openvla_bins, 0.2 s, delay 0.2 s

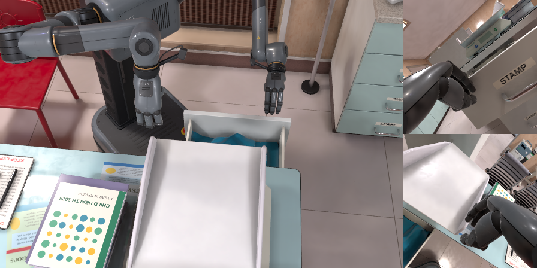R -118 -59 1323, 5 33 94, -9 94 -32, 28, tips 17 24 124, 26 69 125, 6 69 125, -15 69 121. L 240 -87 1749, -6 96 26, 9 -26 96, 5, tips 17 -36 123, 24 -57 124, 6 -58 125, -14 -58 121. Camera 2050, -1 -59 -81

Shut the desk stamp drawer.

128 128 128 128 128 128 76 128 128 128 128 128 128 128 128 128 128 128 128 126 148 132 120 127 129 14 128 128 128 128 128 128 128 128 128 128 128 128
